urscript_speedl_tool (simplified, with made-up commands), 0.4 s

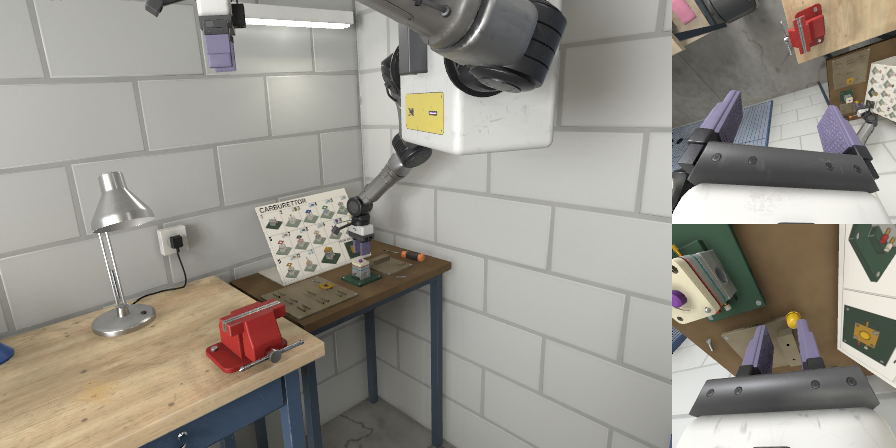R 61 556 1598, 0 100 -1, -53 0 85, 32. L -197 -73 851, 0 100 0, -16 0 99, 94. Base. Camera 618, -2 27 96, 100 6 0

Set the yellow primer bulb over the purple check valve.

right: speedl(in_tool([-0.011, 0.017, 0.041, -0.01, 0.00, -0.18]), a=5)
right: rq_move(169)
left: speedl(in_tool([0.000, 0.000, 0.000, 0.00, 0.00, 0.00]), a=5)
left: rq_move(0)
set_base([0.000, 0.000, 0.000])
